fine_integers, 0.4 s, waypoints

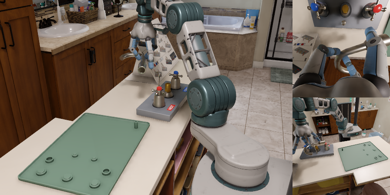R 525 -463 204, 10 -9 -99, 74 67 1, 14, tips 0 -16 155, 97 0 156, 0 17 157, -109 0 150. Base. Camera 83 696 589, 31 -85 -43, -94 -34 -1
52485,-46272,20363,12206,27534,-676,1436,0,-1621,15541,9692,0,15593,0,1715,15691,-10876,0,15044,0,0,0

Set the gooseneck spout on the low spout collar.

51048,-45035,23404,6689,26507,-3191,39,0,152,14564,9695,0,15590,0,-1758,13199,-10826,0,15068,8,1,1
